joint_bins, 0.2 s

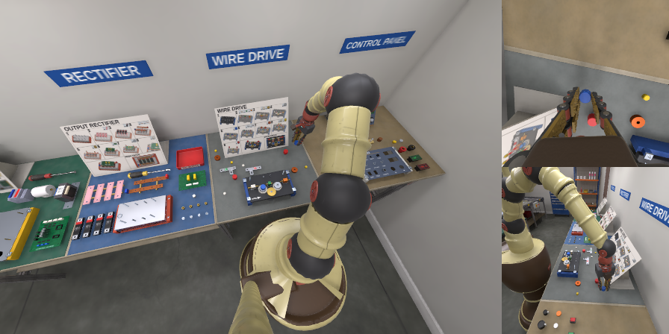R joints 25 27 29 81 5 39 49, 625 -258 922, 8 2 -100, -97 -23 -8, 24. Torso joints 254. Base. Camera 44 172 1730, 50 -12 -86, -23 -97 0

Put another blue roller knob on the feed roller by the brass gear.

130 115 131 141 128 127 98 29 128 128 128 128
